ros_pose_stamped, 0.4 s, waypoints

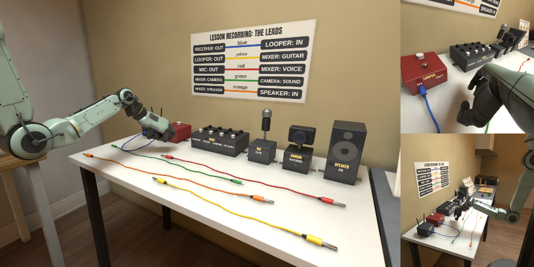R 599 -149 57, 36 17 -92, 32 -95 -5, 20, tips 23 29 128, 22 84 131, 7 52 90, -13 48 80. Base. Camera -220 -632 375, 90 32 -30, 33 -94 -1
pose: {position: {x: 0.5993, y: -0.1488, z: 0.0569}, orientation: {x: -0.967, y: -0.156, z: -0.196, w: 0.056}}
gripper: {position: 0.0204}
thumb: {thumb_x: 0.0227, thumb_y: 0.0289, thumb_z: 0.1284}
index: {index_x: 0.0224, index_y: 0.0844, index_z: 0.1309}
middle: {middle_x: 0.0074, middle_y: 0.0523, middle_z: 0.0898}
ring: {ring_x: -0.0133, ring_y: 0.0482, ring_z: 0.0797}
base: {forward: 0.0000, left: 0.0000, turn_left: 0.000}

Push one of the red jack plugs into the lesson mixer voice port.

pose: {position: {x: 0.5389, y: -0.1986, z: 0.0394}, orientation: {x: -0.907, y: -0.362, z: -0.195, w: 0.088}}
gripper: {position: 0.0208}
thumb: {thumb_x: 0.0227, thumb_y: 0.0288, thumb_z: 0.1284}
index: {index_x: 0.0222, index_y: 0.0842, index_z: 0.1309}
middle: {middle_x: 0.0074, middle_y: 0.0523, middle_z: 0.0900}
ring: {ring_x: -0.0134, ring_y: 0.0481, ring_z: 0.0797}
base: {forward: 0.0001, left: 0.0000, turn_left: 0.000}
